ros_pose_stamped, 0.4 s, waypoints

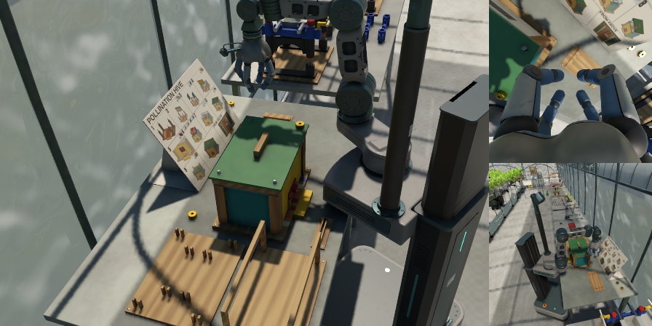R 511 108 254, 0 0 -100, 36 -93 0, 40, tips 0 -29 158, 29 0 158, 0 30 157, -29 0 157. Base. Camera -544 1068 1061, 60 -50 -62, -68 -73 -7
pose: {position: {x: 0.5114, y: 0.1075, z: 0.2539}, orientation: {x: 0.983, y: 0.183, z: 0.001, w: 0.000}}
gripper: {position: 0.0398}
thumb: {thumb_x: 0.0000, thumb_y: -0.0292, thumb_z: 0.1576}
index: {index_x: 0.0292, index_y: 0.0000, index_z: 0.1575}
middle: {middle_x: 0.0000, middle_y: 0.0296, middle_z: 0.1573}
ring: {ring_x: -0.0294, ring_y: 0.0000, ring_z: 0.1575}
base: {forward: 0.0000, left: 0.0000, turn_left: 0.000}

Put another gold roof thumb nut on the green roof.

pose: {position: {x: 0.5655, y: 0.0834, z: 0.2240}, orientation: {x: 0.922, y: 0.388, z: 0.000, w: 0.000}}
gripper: {position: 0.0416}
thumb: {thumb_x: 0.0000, thumb_y: -0.0302, thumb_z: 0.1576}
index: {index_x: 0.0293, index_y: 0.0000, index_z: 0.1575}
middle: {middle_x: 0.0000, middle_y: 0.0297, middle_z: 0.1573}
ring: {ring_x: -0.0295, ring_y: 0.0000, ring_z: 0.1574}
